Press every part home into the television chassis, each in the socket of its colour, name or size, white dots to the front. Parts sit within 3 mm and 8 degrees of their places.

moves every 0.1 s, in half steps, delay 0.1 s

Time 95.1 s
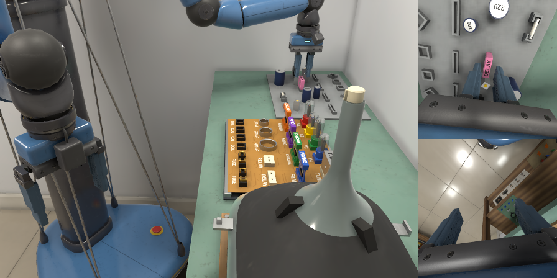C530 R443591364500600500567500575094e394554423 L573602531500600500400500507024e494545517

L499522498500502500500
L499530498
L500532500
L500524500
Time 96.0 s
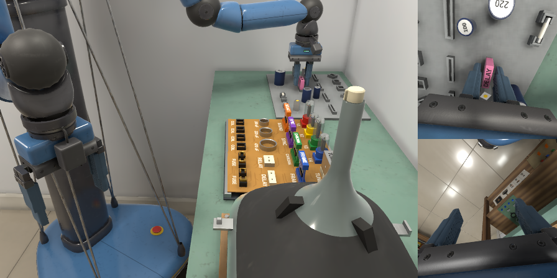C530 R443591364500600500567500575094e394554423 L573609530500600500400500508024e494545517

hold
hold
hold
hold
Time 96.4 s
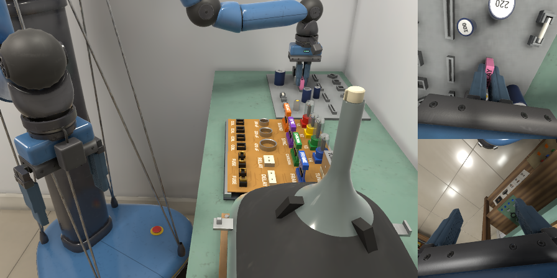C530 R443591364500600500567500575094e394554423 L573609530500600500400500508010e494545517

L500492500
L500482500
L496466491
L492450477
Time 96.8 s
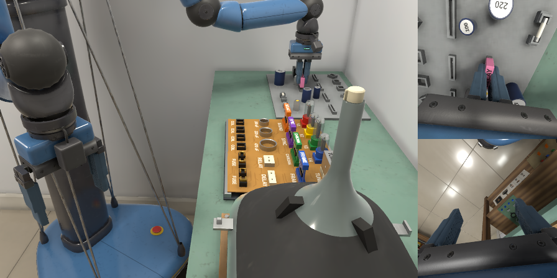C530 R443591364500600500567500575094e394554423 L573606530500600500400500507010e494545517

L484446455
L473450427
L466460406
L464470398
